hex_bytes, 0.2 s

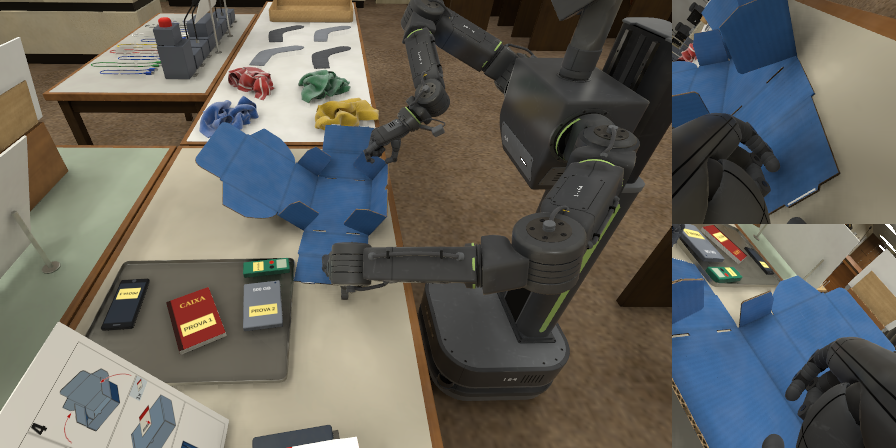R 114 529 858, -19 98 -3, -94 -19 -30, 18, tips 14 18 91, 14 60 91, 5 37 62, -9 34 55, -18 33 50. L 19 639 551, -8 100 5, 9 5 -99, 25, tips 13 -13 91, 13 -66 92, 5 -36 63, -8 -34 55, -18 -33 50. Base. Camera 642, 1 65 76, 100 -1 0

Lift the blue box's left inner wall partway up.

85876383B7AD7B0A81D027FF80A8008017F68007F38027F980D8007FF800800800800804801800800800AF0800800800800800800800800800800800800800800800800800800
